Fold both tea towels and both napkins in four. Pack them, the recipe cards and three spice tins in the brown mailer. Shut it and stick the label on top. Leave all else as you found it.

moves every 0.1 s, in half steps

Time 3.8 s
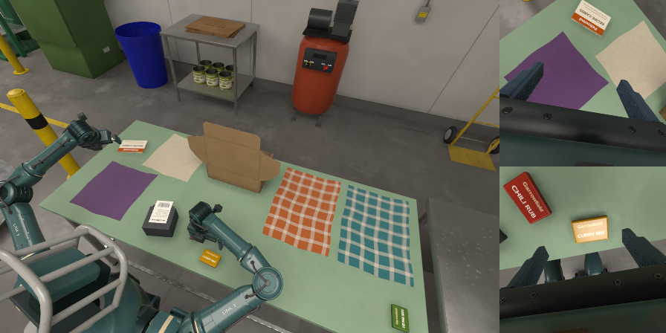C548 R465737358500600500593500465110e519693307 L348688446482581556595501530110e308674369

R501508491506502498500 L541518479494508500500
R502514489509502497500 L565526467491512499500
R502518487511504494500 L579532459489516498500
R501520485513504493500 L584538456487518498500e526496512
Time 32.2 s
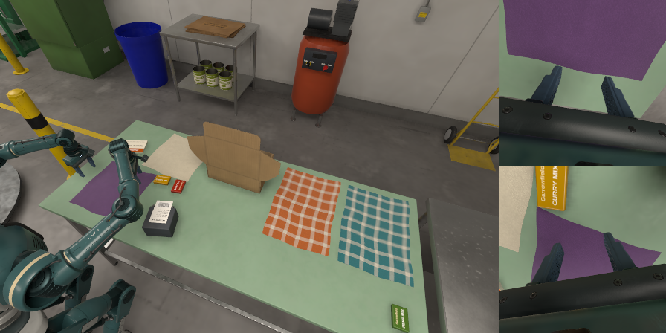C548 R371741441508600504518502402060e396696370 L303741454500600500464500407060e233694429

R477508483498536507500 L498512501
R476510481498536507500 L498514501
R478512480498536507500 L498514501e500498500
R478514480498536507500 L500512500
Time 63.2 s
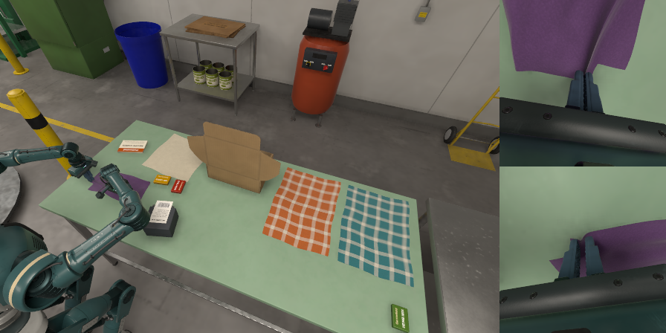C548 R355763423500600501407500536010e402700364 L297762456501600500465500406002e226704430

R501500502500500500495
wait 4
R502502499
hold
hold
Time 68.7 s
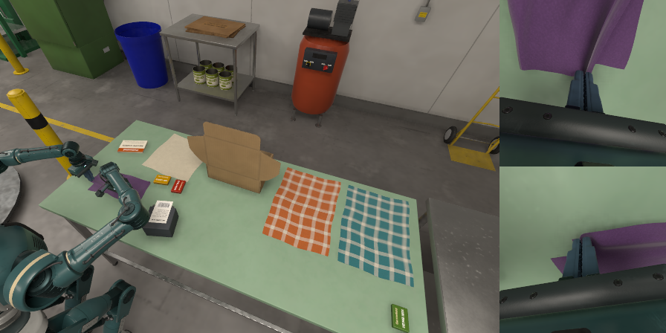C548 R355761424501600499406501535002e402699365 L298760456500600499465500406002e228703430

R506472511500494500500 L510466505502496499500
R509472514500494500500 L511466507500494500500
R512472517500494500500 L512468509500494500500
R514472521500494500500 L512470509500494500500
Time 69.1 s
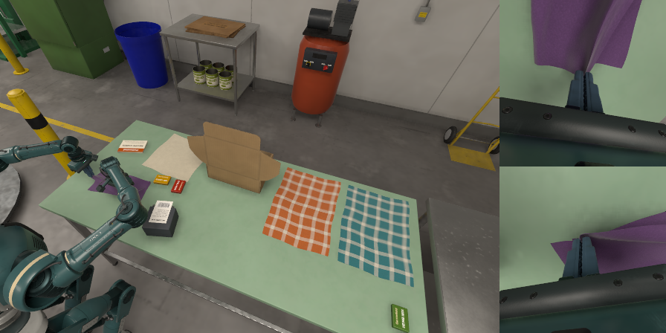C548 R357755427500600499405501531002e401697366 L300753457500600500469500405002e230700430

R518470521500494500500 L511472513501494502500
R519470523500494500500 L511474513500494500500
R517476519499494498500 L508480512500496500500
R513486512 L505488509500496500500
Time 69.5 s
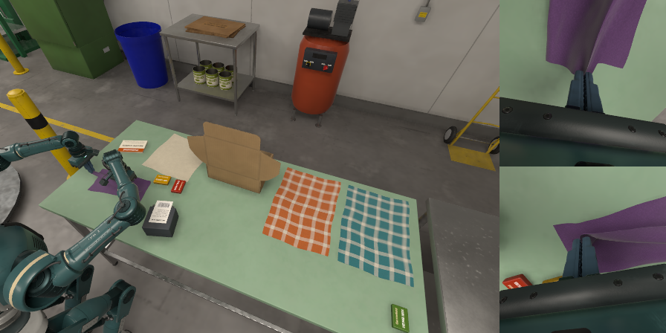C548 R361749431501600498404501527002e399695367 L302748460500600500472500404002e233698430

R506494506 L501494504
R503498503 L501498502
hold
hold
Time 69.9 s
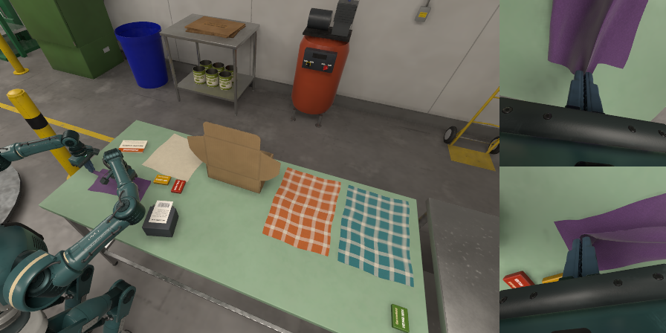C548 R361749432501600498404502527002e398695367 L302747460500600500473500404002e234698430

R503506497500498500500 L501506496500498500500
R502512495501496502500 L500512489500496500500
R504518494503494501500 L501520485500494500500
R504520494503492501500 L502524482500492500500
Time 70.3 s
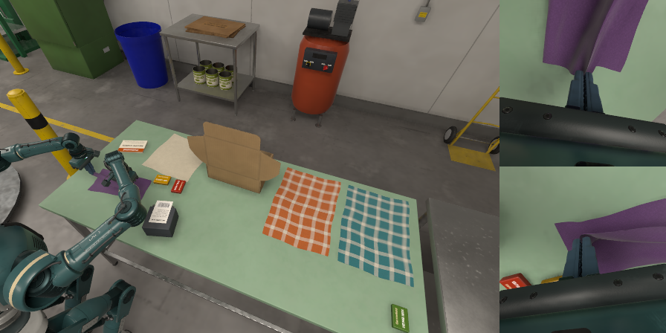C548 R362751431500600500403500524002e400696366 L303750458500600500476500403002e233699430

R504524492500490500500 L502526480500492500500e494504500
R503526490500490500500 L500524481500492500500e494502500
R504524492 L500524481500494500500
R504524492501498502500 L498526482
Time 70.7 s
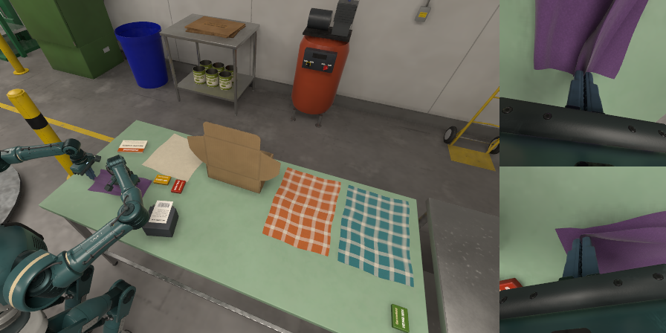C548 R363756429500600500402500519002e402698365 L303755454500600500481500402002e232700430

R501524491 L498526484
R501524491 L497526484
R500520494 L497522486
R501514496 L497514491
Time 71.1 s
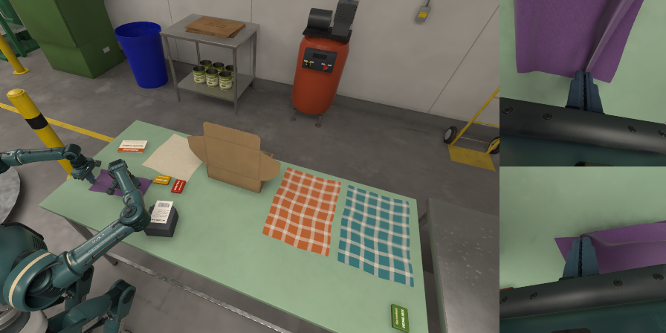C548 R363761428500600500402500519002e403701364 L302760451500600500481500402002e230702430

R501508497
L499502498
hold
hold
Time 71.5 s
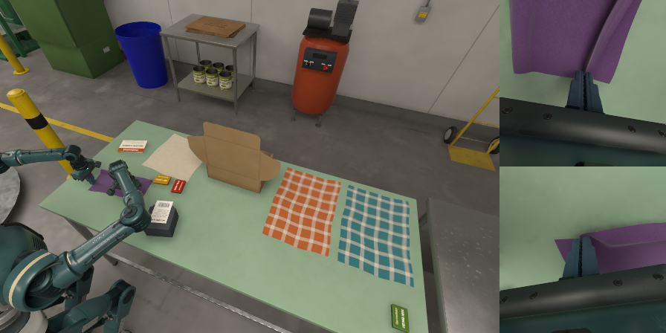C548 R363761428500600500402500519002e403701364 L302761450500600500481500402002e230703430

hold
R502498499500500500518 L499498496500500500518
R504498501 L497498492
hold
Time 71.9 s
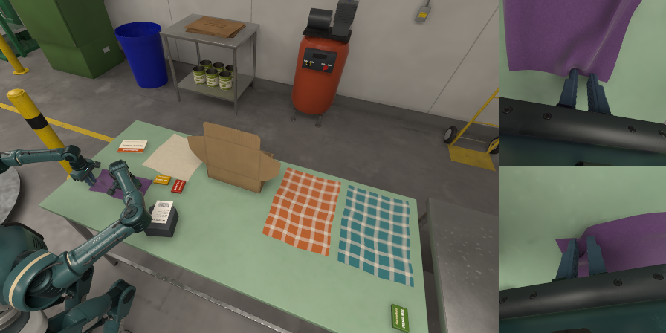C548 R364761428500600500402500519019e403701364 L302760449500600500481500402020e230703430

hold
L500500500
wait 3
R500478500500500500510 L501476497500498500510
R500454500500498500524 L503452497500496500524
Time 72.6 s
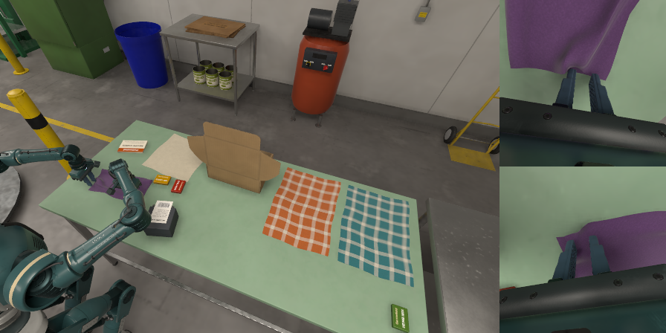C548 R364758428500600500402500519025e403700363 L302757449500600500482500402026e229702430

R499438504 L506438494500486500500
R501440508 L506442492501476502500e509464495
R499442515 L509444490501468502500
R498444520 L511446488500464500500
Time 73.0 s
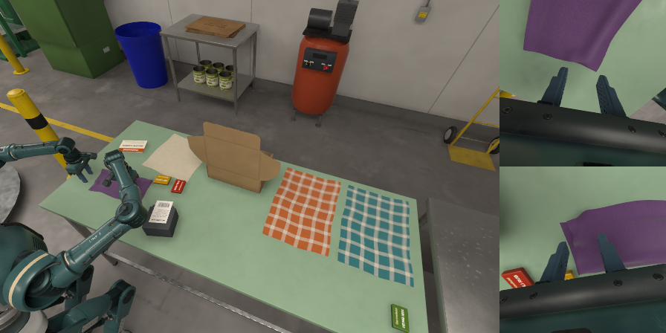C548 R364746430499600500402499518044e402695364 L304745447500600500499500400044e231695429

R497450527 L512452487500464500500
R496456531 L514456486500464500500
R494460538502500499500 L516464484500464500500
R494464542 L517470481500462500500
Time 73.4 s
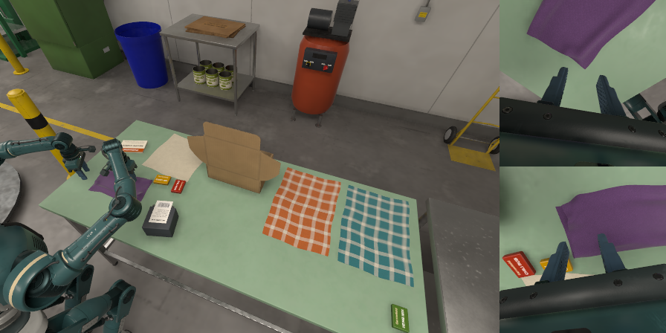C548 R363737437499600500402499518044e396691368 L307737444500600500526500403044e234691428

R493474551 L519476481500462500500
R491480554 L521482480500464500500e517480494
R493490545 L517490483500474500500
R494494530 L511496490500482500500
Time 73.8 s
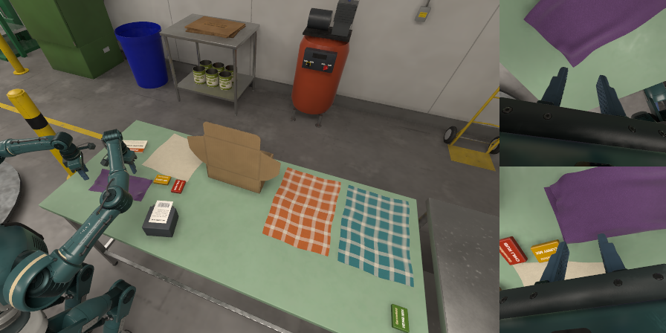C548 R361733446499600500402499518044e386690375 L311733440500600500547500411044e237687427

R499500515
L501500497
hold
L500500500
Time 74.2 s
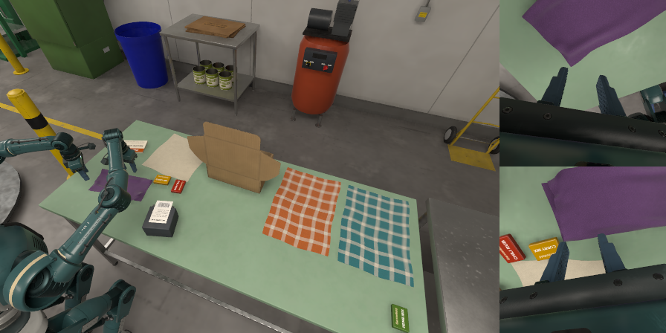C548 R361733448500600500402500518044e384690377 L311733440500600500549500413044e238687427

R498500501 L501500502500498500500
R497500503 L501502502501492497500
R494500508 L502502499503484497500
R491504512 L506506498505476496500
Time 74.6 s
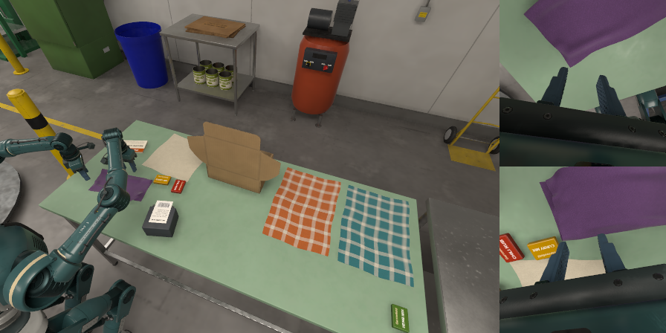C548 R360733449500600500402500518044e383690377 L311733440501600502556501417044e237687427

R488506515 L509508497507470495500
R486510515 L514512497507466495500
R484512516 L516514497506464494500
R484514516499500498500 L519516493506466494500
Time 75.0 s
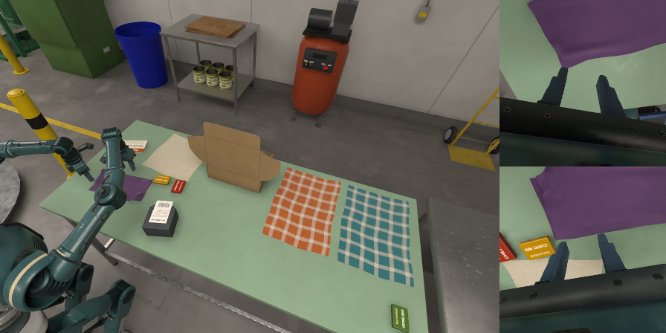C548 R357736452500600500402500518044e379691380 L314736439504600507574502433044e238687427

R484516516 L521518493506466494500e512492498
R481518517 L523522492507466495500
R481520517502502499500 L525522491509466495500
R478524516 L526524491508466493500
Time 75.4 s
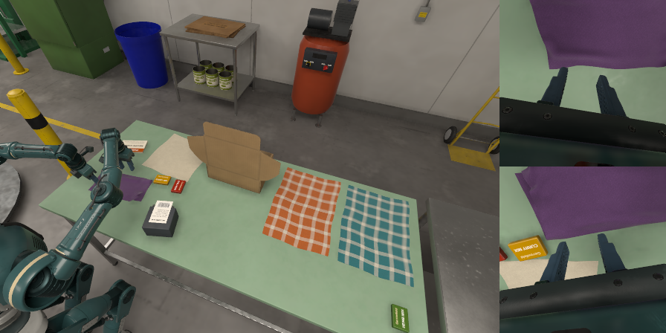C548 R353739455501600500402501519044e373693383 L319740438505599513588502453044e241686427

R477524514 L529524492506466494500
R477524514 L530526489506466494500
R478524516 L533528491507466495500
R474528517 L537530489505474496500
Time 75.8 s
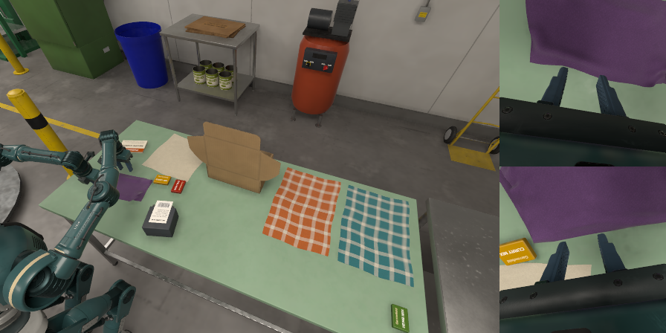C548 R348745458501600500402501519044e368696385 L326746436504598519597501476044e247686426

R470530517 L544532493503484497500
R470536517 L552536497501492497500e553514494
R474540516 L553540500e552516492
R482546510 L537542502
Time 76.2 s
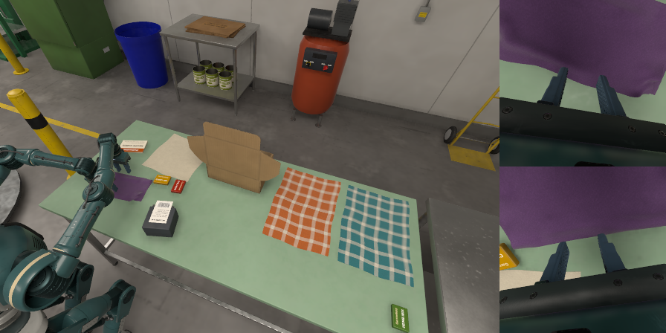C548 R343752461501600500402501519044e360700388 L336754435504598520598500481044e258689425

R493548505 L517540505
R499542503 L506530504
R500532500 L501522504
R500518500 L500512500
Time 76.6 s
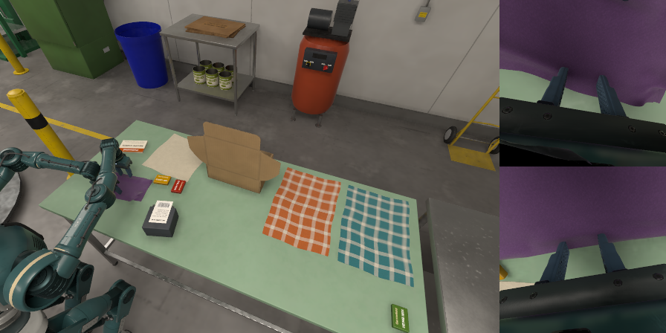C548 R342760461501600500402501519044e360705388 L337760436504598520598500481044e261693426

hold
hold
hold
R500500500 L501502502
R500504500 L501506502
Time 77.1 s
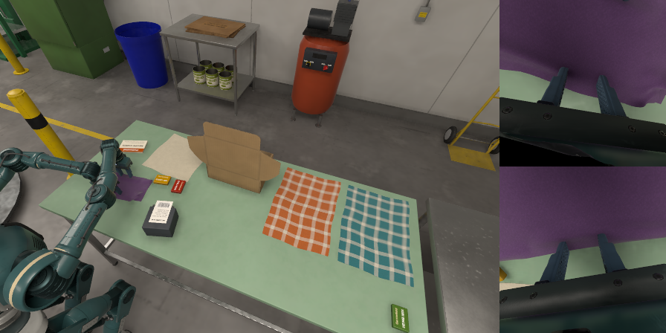C548 R342761461501600500402501519044e360705388 L337760436504598520598499481044e261694426

R500508500 L501508502
R500510500 L501508502
R500508500 L501508502
R501508502 L499510503
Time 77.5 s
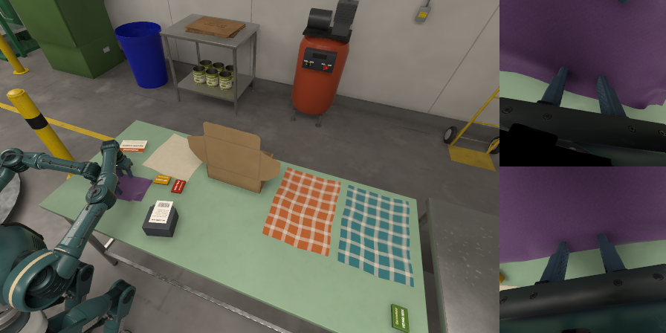C548 R342763461501600500402501519044e360706388 L337761436504598521598500481044e261694426

R501510502
R501510502
R500510500 L500508500
R500512500
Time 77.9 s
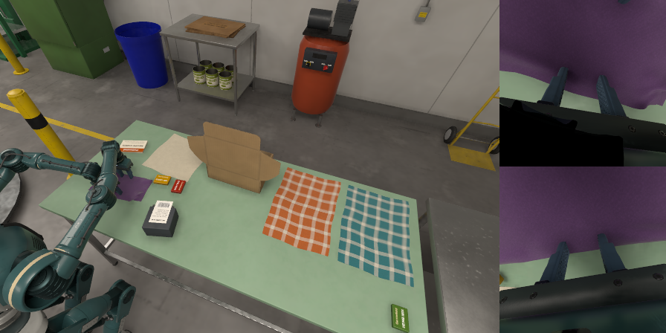C548 R342763461501600500402501519044e360707388 L337761436504598521598500481044e261694426

L501510502
hold
R501510502
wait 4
L499508503501500502500
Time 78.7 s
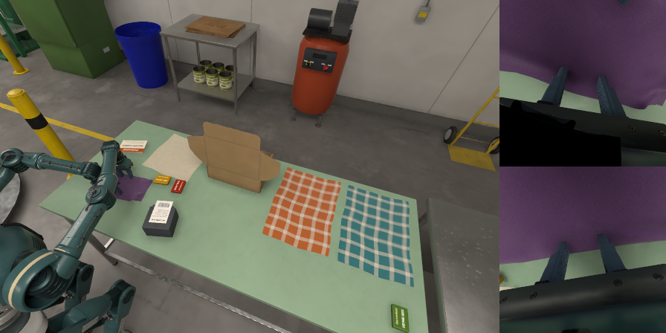C548 R342763461501600500402501519044e360707388 L337761436504598521598500481044e261694426

hold
hold
hold
R500510500500500500492 L499510503498500501493
hold
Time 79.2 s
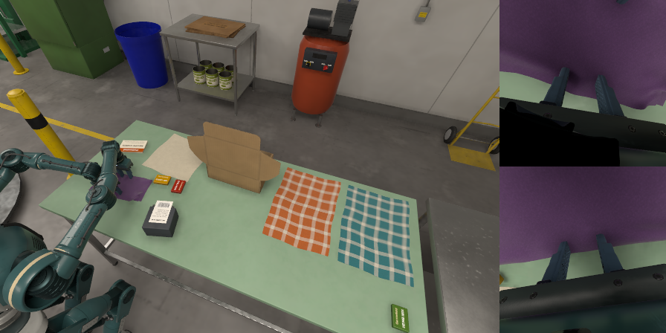C548 R342763461501600500402501519037e360707388 L337761437504598520598500481038e261694426

hold
hold
R501510502500500500494 L500510500501500502493
hold
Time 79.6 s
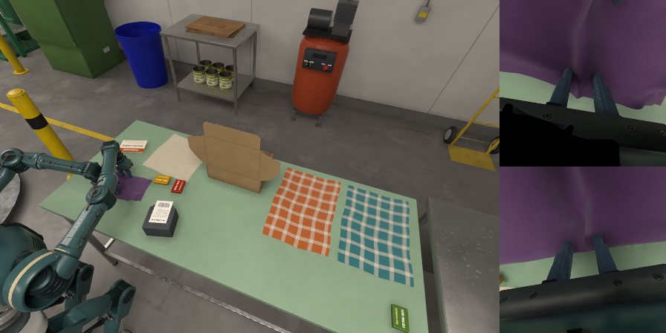C548 R342763461501600501402501519031e361707388 L337761436504598521598500481031e261694426

hold
hold
R501510502498500501493 L498510501500500500494
hold
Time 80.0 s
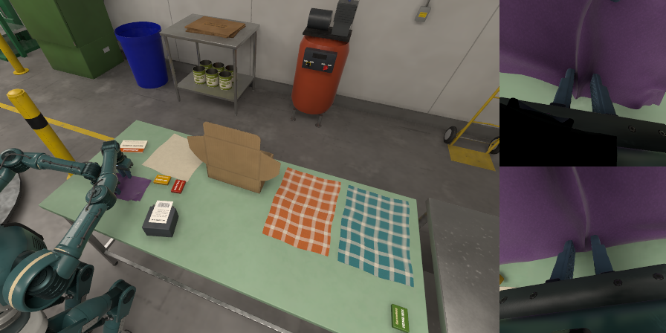C548 R342763461501600500402501519025e360707388 L337761436504598521598500481025e261694426

hold
R500512500
R500510500500500500494 L498510501499500503494
hold
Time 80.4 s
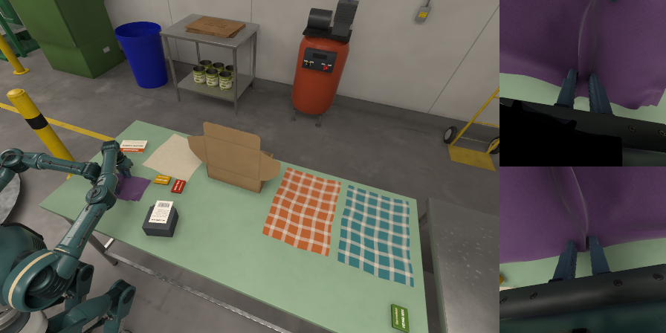C548 R342763461501600500402501519020e360707388 L337761436504598521598500481019e261694426

hold
hold
R501512502500500500493 L500510500500500500494
hold
R500510500
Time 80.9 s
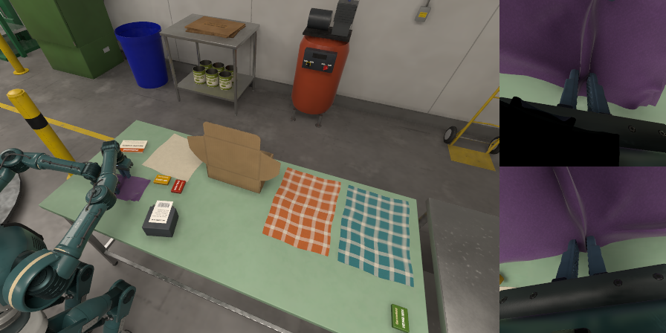C548 R342763461501600500402501519014e360707388 L337761436504598521598500481014e261694426

hold
R500510500500500500494 L498512501498500501494
L498510501
hold
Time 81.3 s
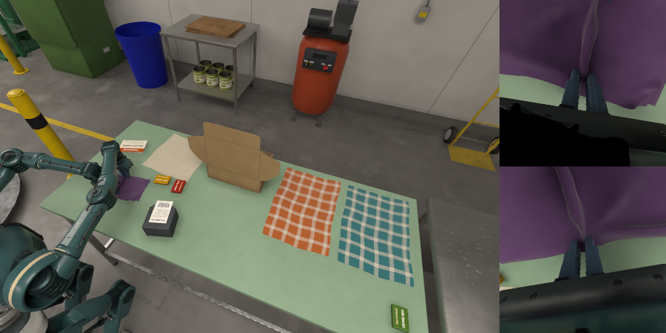C548 R342763461501600501402501519009e361706388 L337761436504598521598500481011e261694426

hold
R501510502498500501495 L500510500499500503494
R501510502498500501495 L500510500499500503494
hold
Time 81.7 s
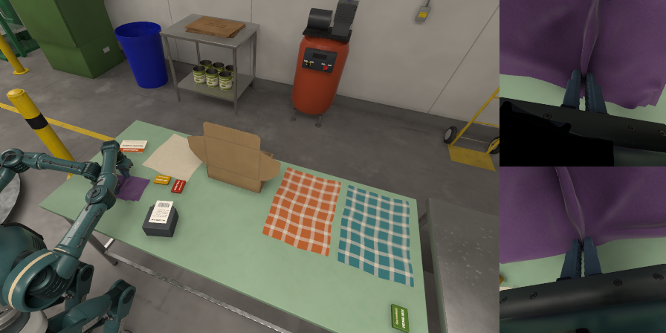C548 R342763461501600500402501519006e360707388 L337761437503598521598500482009e261694426

L500512500
R501512502
L500510500
hold
R503510501
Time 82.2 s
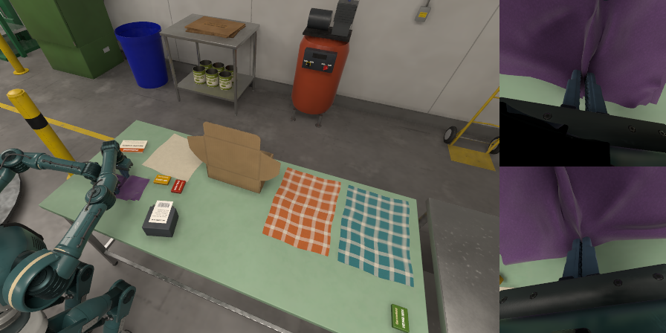C548 R342763461501600500402501519002e360707388 L337761437503598521598500481009e262695426

hold
hold
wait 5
R503498501 L500502500
R503486501 L500492500
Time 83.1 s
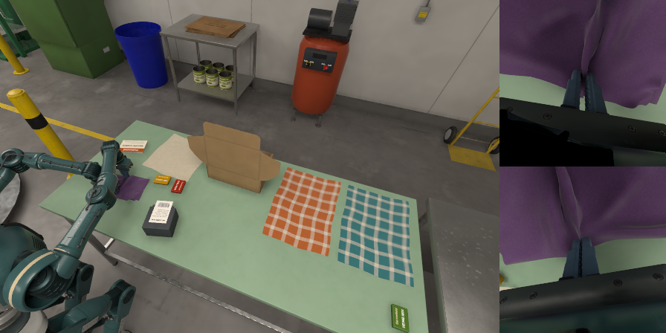C548 R342763461501600500402501519002e360706388 L337761437503598520598501481004e262694426

R500466500 L500484500
R497454497 L500484500
R499466496
hold
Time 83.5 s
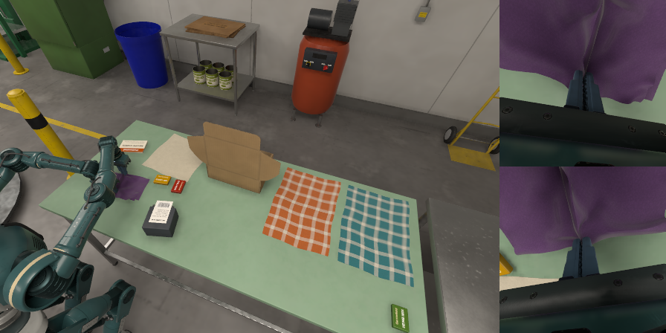C548 R342756461501600500402501519002e360703388 L337759437503598520598501481004e261693426

hold
hold
hold
R502496499500506500500 L497490499506508498500
R503490497500514500500 L493478498511514496500
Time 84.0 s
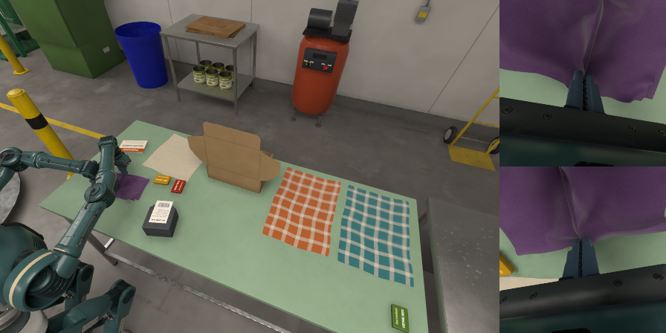C548 R342755461501600500402501522002e361703388 L337757437505597523598500478004e261693426

R504478494500520500500 L488464496515522495500
R506470492500524500500 L485456495513524495500
R505460490501524502500 L485448493509524497500
R502454487501520502500 L485444493504522499500e469470496
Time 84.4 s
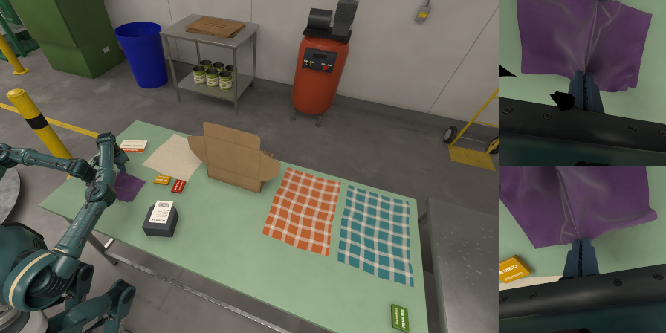C548 R343748459500600500407500537002e363699387 L334748435512595529593500462004e254688426

R500448483500518500500 L484444491500520500500e473470495
R500444481500520500500 L484442491498518501500
R500442481498520501500 L485442488498520501500
R499442479498520501500 L483442489499520503500
